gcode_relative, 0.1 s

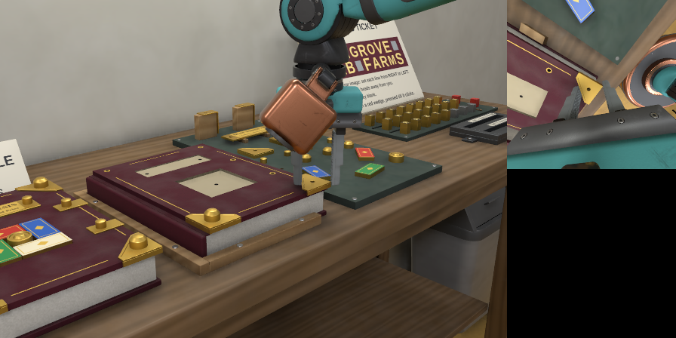R 556 126 49, 0 0 -100, -72 -69 0, 41. Base. Camera 78 704 315, 68 -65 -32, -69 -72 -1

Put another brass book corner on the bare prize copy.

G91 G1 X0.0 Y0.0 Z0.0 A0.0 B0.0 C0.0 S36.7
